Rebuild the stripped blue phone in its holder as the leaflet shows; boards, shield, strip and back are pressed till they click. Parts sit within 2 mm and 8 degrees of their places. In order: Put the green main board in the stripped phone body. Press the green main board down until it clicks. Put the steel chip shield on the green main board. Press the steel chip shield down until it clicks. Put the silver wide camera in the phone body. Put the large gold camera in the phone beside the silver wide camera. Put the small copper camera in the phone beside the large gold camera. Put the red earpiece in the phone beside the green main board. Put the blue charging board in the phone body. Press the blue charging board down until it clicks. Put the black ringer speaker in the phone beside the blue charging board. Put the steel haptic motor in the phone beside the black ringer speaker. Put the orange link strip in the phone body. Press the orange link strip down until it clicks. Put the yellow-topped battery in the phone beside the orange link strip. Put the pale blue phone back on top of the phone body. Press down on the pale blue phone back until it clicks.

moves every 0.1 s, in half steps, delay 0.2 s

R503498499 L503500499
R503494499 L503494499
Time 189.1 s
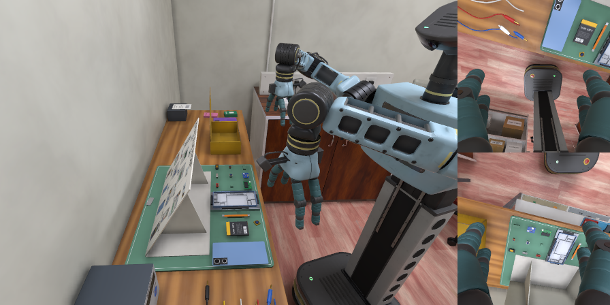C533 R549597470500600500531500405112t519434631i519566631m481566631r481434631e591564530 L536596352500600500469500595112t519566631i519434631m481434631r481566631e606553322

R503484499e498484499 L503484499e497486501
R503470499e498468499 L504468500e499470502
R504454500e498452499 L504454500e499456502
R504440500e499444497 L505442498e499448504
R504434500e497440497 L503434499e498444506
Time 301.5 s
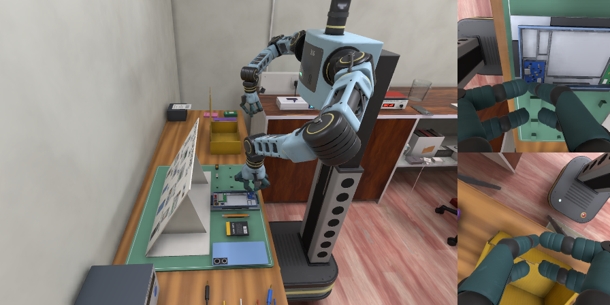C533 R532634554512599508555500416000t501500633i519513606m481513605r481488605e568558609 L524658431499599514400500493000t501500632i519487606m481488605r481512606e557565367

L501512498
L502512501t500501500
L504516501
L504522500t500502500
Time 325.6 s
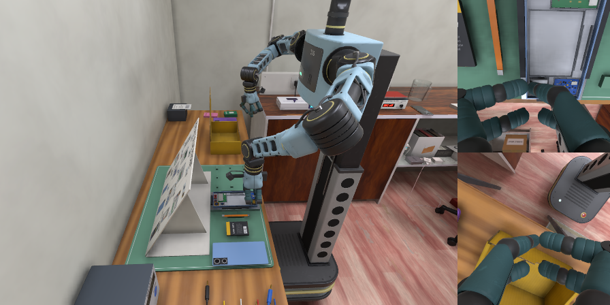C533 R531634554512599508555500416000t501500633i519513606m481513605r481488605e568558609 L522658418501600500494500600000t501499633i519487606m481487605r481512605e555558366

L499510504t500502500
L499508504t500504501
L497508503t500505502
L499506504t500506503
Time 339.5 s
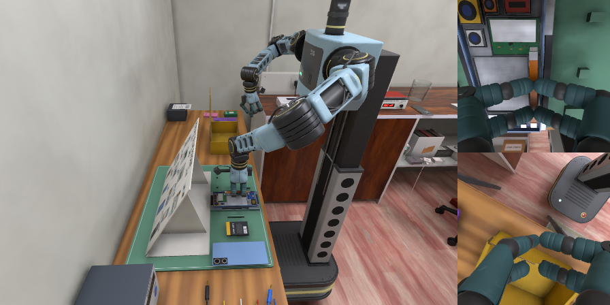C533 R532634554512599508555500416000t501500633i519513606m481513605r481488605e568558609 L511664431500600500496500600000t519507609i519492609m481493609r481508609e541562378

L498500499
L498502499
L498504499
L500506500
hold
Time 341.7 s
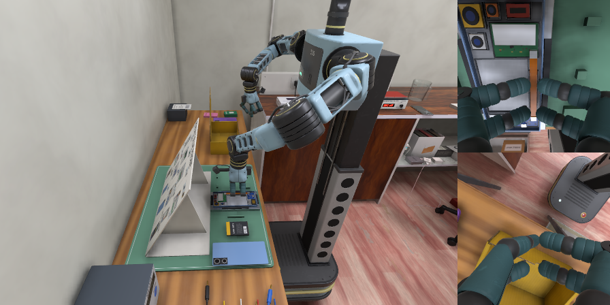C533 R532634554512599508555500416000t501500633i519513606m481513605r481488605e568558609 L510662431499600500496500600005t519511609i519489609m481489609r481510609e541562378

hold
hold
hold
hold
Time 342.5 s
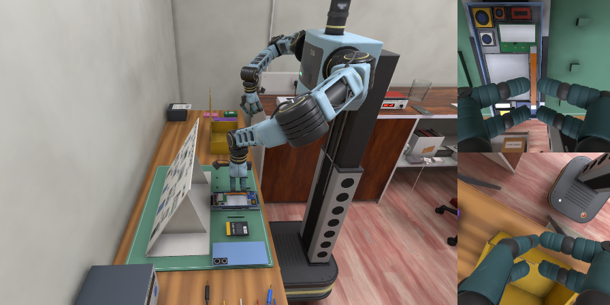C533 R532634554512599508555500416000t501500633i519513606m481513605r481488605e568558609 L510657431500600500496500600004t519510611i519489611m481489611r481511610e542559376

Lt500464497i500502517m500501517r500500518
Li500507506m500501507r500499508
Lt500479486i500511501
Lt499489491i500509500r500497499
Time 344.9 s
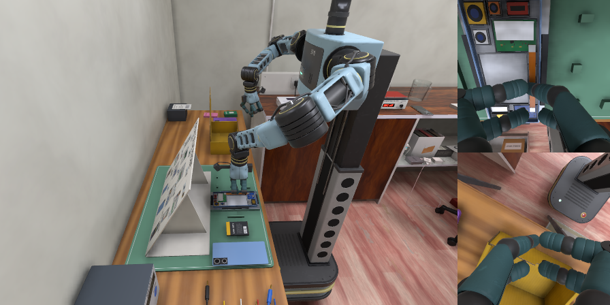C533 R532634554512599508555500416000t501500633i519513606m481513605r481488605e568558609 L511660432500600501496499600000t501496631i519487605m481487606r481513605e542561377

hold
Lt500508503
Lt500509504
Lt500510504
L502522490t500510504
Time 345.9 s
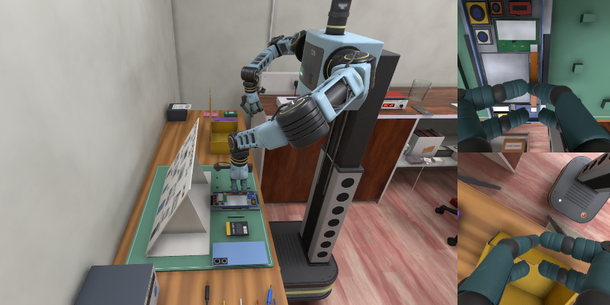C533 R532634554512599508555500416000t501500633i519513606m481513605r481488605e568558609 L511659431500600500496500600000t501500632i519487605m481487606r481513605e542561376

L504488501t500501500
Lt500494498
Lt500492497
hold
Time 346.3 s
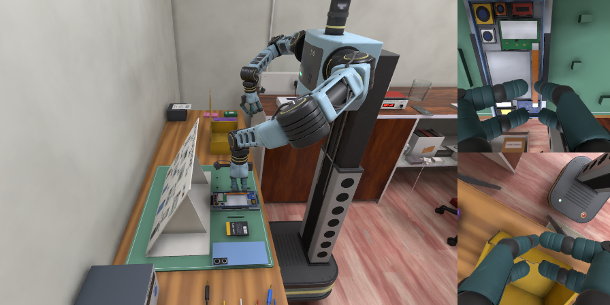C533 R532634554512599508555500416000t501500633i519513606m481513605r481488605e568558609 L511657431500600500496500600004t501507635i519487605m481487606r481513605e543560375

hold
hold
Li500500501r500500501
Lt502509503i500495508m500495508r500505508
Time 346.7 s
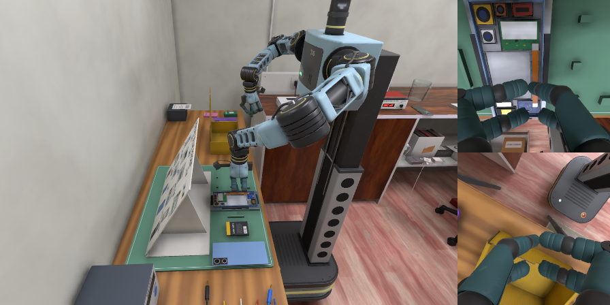C533 R532634554512599508555500416000t501500633i519513606m481513605r481488605e568558609 L511657431500600500496500600000t501500632i519487605m481487606r481513605e543560375

Lt506529506i500479522m500479521r500521522
Lt513551503i500460525m500459525r500541525
Lt514553496i500454517m500453517r500546517
Lt510538493m500466506r500534506
Lt505519494i500481500m500482500r500519500
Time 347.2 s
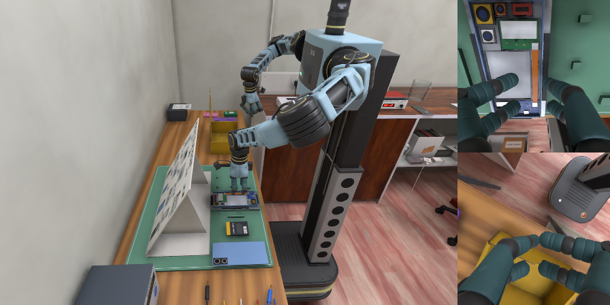C533 R532634554512599508555500416000t501500633i519513606m481513605r481488605e568558609 L511657431500600500496500600043t508528639i519469625m481469625r481531626e543560375

Lt503507497i500493499m500493499r500507499
hold
L502500501500494500500t501494499i500505499m500505499r500495499
L502500501500468500500t500488500i500512500m500512500r500489500
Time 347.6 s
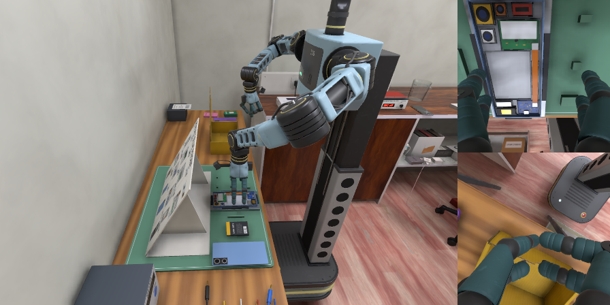C533 R532634554512599508555500416000t501500633i519513606m481513605r481488605e568558609 L511657431500600500496500600112t518566632i519435632m481435632r481565632e543560375

L502498501500438500500t500488500r500489500
L503498499500416500500t500489500i500511500m500511500r500489500e503504499
L503498499500406500500t500496500i500503500m500504500r500492500
L503500499500404500500t500496500i500503500m500504500r500497500
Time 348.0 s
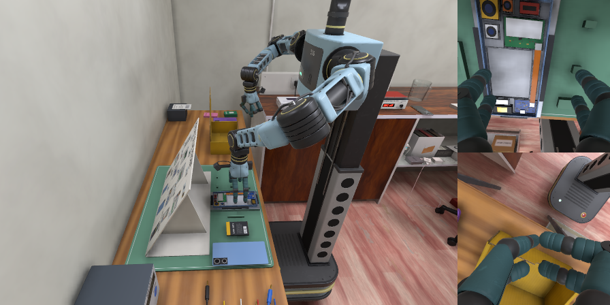C533 R532634554512599508555500416000t501500633i519513606m481513605r481488605e568558609 L511657431500600500481500598095t519555631i519444632m481444632r481557632e543560375

L502500494500408500500i500503500m500504500r500497500
L501494473500424500500
L503488446500442500500i500500499m500501500r500499500
L503484422500452500500t500495500i500506500m500505500r500494500
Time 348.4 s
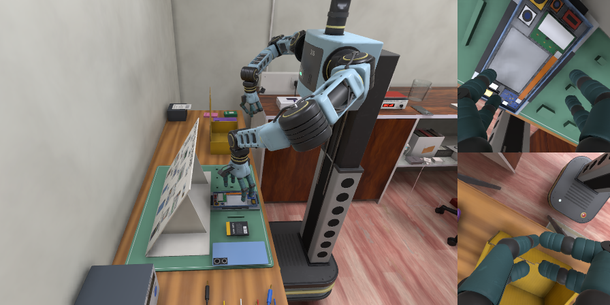C533 R532634554512599508555500416000t501500633i519513606m481513605r481488605e568558609 L511657431500600501432500573084t519549631i519449632m481450632r481550632e544562375

L503484410500456500500t500499500i500502500m500501500r500499500
L504482408500456500500t500497500i500505500m500505500r500496500
L505482406498456499500t500502500i500499500m500499500r500502500
L505480406498456499500
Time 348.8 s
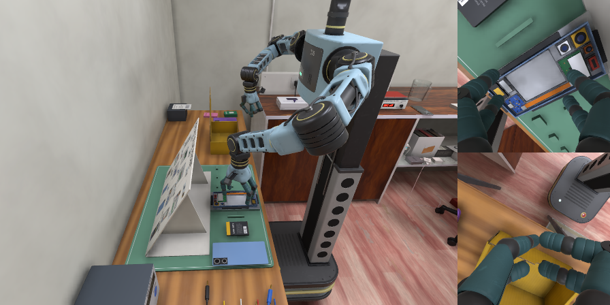C533 R532634554512599508555500416000t501500633i519513606m481513605r481488605e568558609 L511655420500600501412500547077t519546631i519453631m481453631r481547632e552560368

L503482405498456499500
L502488407499456502500
L503500411500456500500
L504526431500460500500
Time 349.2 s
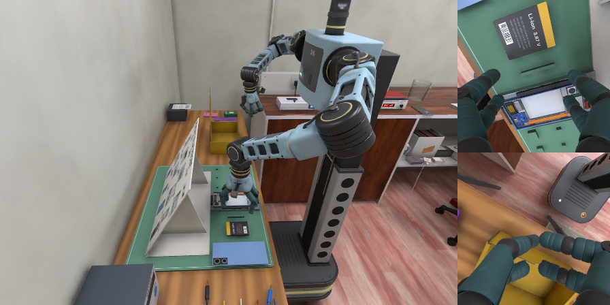C533 R532634554512599508555500416000t501500633i519513606m481513605r481488605e568558609 L511652404500600500403500523079t519548631i519452631m481453632r481548632e561557362

L502548454498466499500e492506504
L501544479497478501500
hold
hold
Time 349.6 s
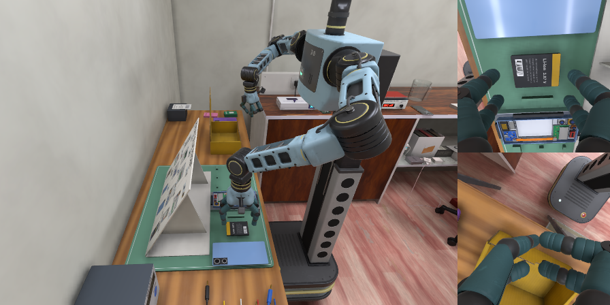C533 R532634553512599508555500416000t501500633i519513606m481513605r481488605e568558609 L511655391500600501400500498079t519548631i519452631m481453632r481548632e566556361

L502500501500500500500
hold
hold
hold
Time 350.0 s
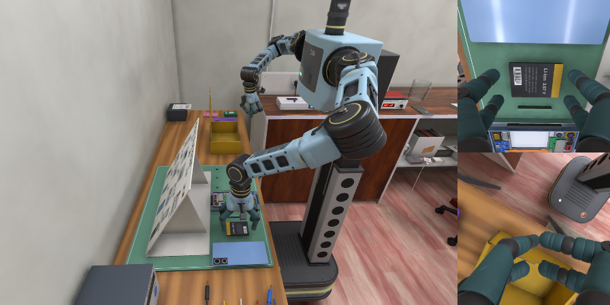C533 R532634554512599508555500416000t501500633i519513606m481513605r481488605e568558609 L510658390500600500400500494079t519548631i519452631m481453632r481548632e564557361

hold
hold
L501498503
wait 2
L499510502
L497520503
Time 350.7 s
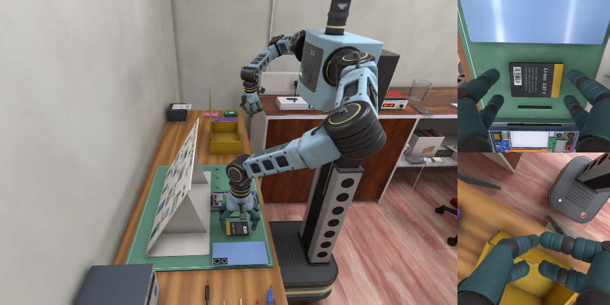C533 R532634553512599508555500416000t501500633i519513606m481513605r481488605e568558609 L510658390500600500400500494079t519548631i519452631m481453632r481548632e564557361

L499526504
L499522502
L502516501
L503510499
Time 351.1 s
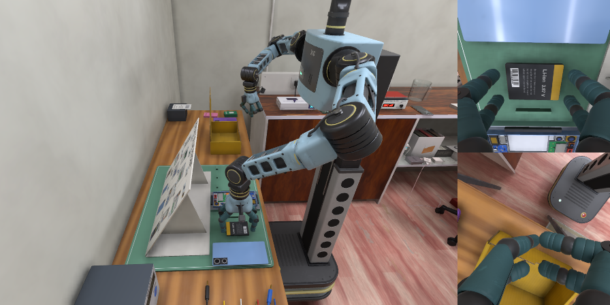C533 R532634554512599508555500416000t501500633i519513606m481513605r481488605e568558609 L510661391500600500400500494079t519548631i519452631m481453632r481548632e563558362

hold
L502502501
hold
hold
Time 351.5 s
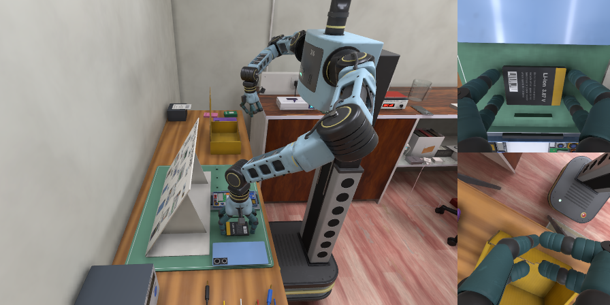C533 R532634553512599508555500416000t501500633i519513606m481513605r481488605e568558609 L510663391500600500400500494079t519548631i519452631m481453632r481548632e562559363

Lt500495500i500509500m500509500r500491500
hold
Li500504500m500504500r500497500
Lt500499500m500500499
Lt500496500i500506500m500506500r500494500
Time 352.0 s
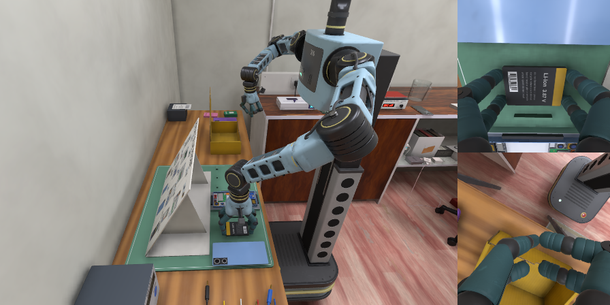C533 R532634553512599508555500416000t501500633i519513606m481513605r481488605e568558609 L510663391500600500400500494072t519545631i519457631m481457631r481544632e562559363

Lt500494500i500509500m500509500r500491500
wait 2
L502486501
L501470503
L501444513
L502426529
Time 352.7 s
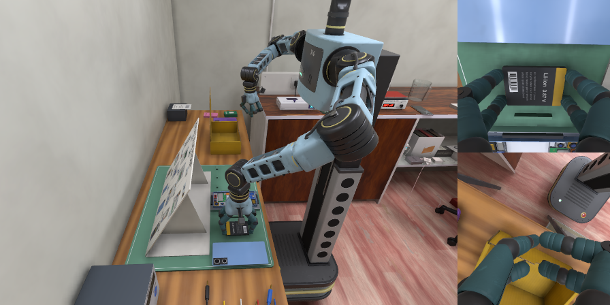C533 R532634553512599508555500416000t501500633i519513606m481513605r481488605e568558609 L510662391500600500400500494070t519544631i519457631m481457631r481544632e562559363

L502436558
L502456586
L501478607
L503492614
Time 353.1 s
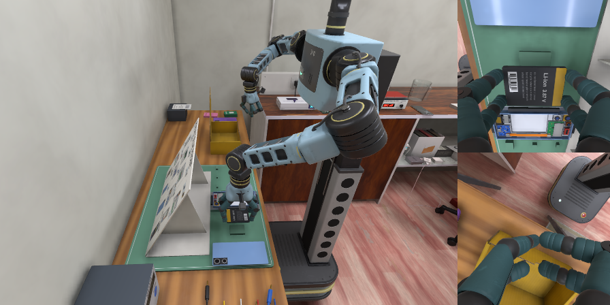C533 R532634553512599508555500416000t501500633i519513606m481513605r481488605e568558609 L510653395500600500400500494070t519544631i519457631m481457631r481544632e565556361

L502508611e436518534
L503524601e437522539
L503540572
L504548540
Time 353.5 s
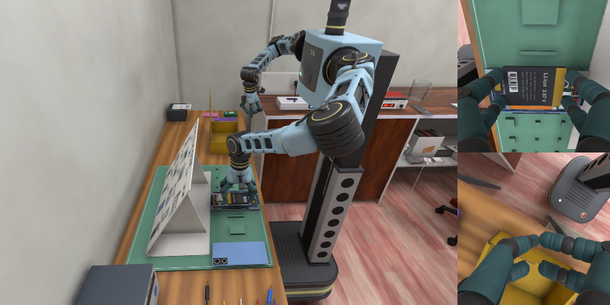C533 R532634554512599508555500416000t501500633i519513606m481513605r481488605e568558609 L510651416500600500400500494070t519544631i519457631m481457631r481544632e556558365

L503538514
hold
hold
hold
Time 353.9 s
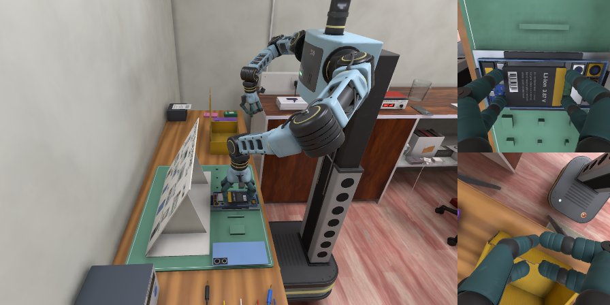C533 R532634554512599508555500416000t501500633i519513606m481513605r481488605e568558609 L511658423500600500400500494070t519544631i519457631m481457631r481544632e549562371

hold
L499502502
L497504501
L497506501
L500506500
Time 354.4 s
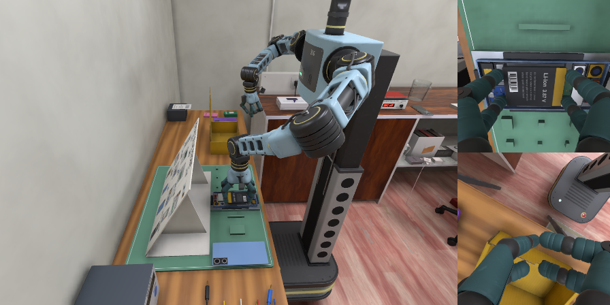C533 R532634554512599508555500416000t501500633i519513606m481513605r481488605e568558609 L511659423500600500400500494070t519544631i519457631m481457631r481544632e549563371

hold
hold
Lt500496500i500506500m500506500r500494500
Lt500499500i500502500m500502500r500498500
Lt500501500i500499500m500499500r500501500
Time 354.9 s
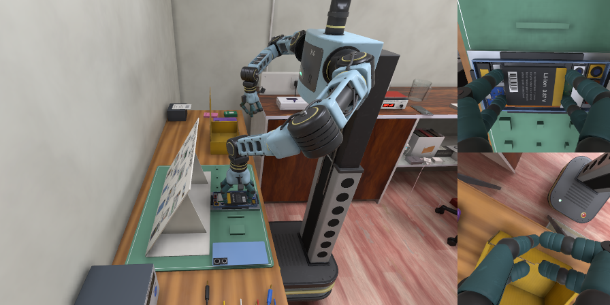C533 R532634554512599508555500416000t501500633i519513606m481513605r481488605e568558609 L510660423500600500400500494070t519544631i519457631m481457631r481544632e549563371

Lt500503500i500497500m500497500r500503500
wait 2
Li500498500r500499500
L500498500i500498500r500499500
L500494500i500498500
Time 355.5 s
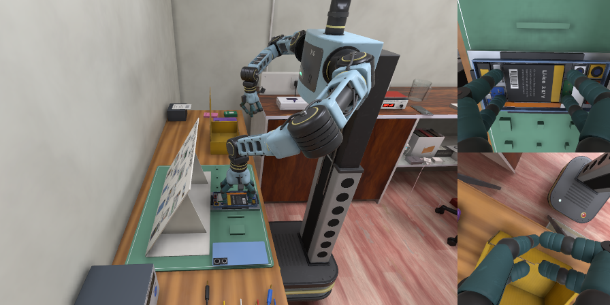C533 R532634554512599508555500416000t501500633i519513606m481513605r481488605e568558609 L510660423500600500400500494074t519546631i519456631m481455631r481546632e549563371

L500488500i500498500
L503486499t500501500i500499500
L503488499m500499500
Lr500501500
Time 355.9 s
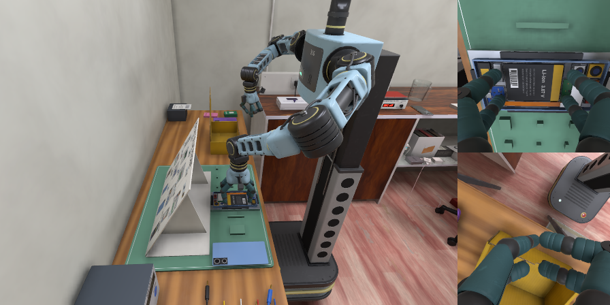C533 R532634554512599508555500416000t501500633i519513606m481513605r481488605e568558609 L510659423500600500400500494076t519547631i519454631m481455631r481546632e549563371

hold
Li500499500m500499500
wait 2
L502500501500466500500t500503500i500496500m500496500r500504500
L502500501500430500500
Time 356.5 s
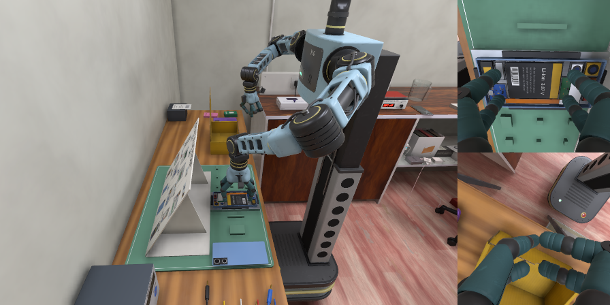C533 R532634554512599508555500416000t501500633i519513606m481513605r481488605e568558609 L510658423500600500400500494077t519547631i519454631m481454631r481546632e549562371

L503500499500402500500
L502498494500398500500e508506496
L504494467500414500500
L506490438500434500500
